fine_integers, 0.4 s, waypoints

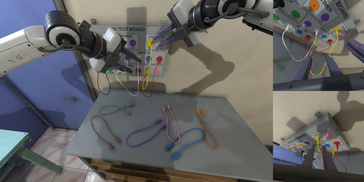R 625 -98 395, 76 42 -49, -7 -71 -70, 26. L 558 12 312, 57 -58 -58, 11 -64 76, 49. Base. Head 0 40. Camera 155 0 503, 77 0 -64, 0 -100 0
62502,-9757,39505,-22020,4987,-9855,2584,55838,1212,31184,22207,4460,6389,4899,0,0,0,-2,6983

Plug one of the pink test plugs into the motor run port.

56749,-13260,34403,-23563,4152,-10270,2884,52821,1060,31018,21994,8204,2396,4899,0,1,-1,4,6981
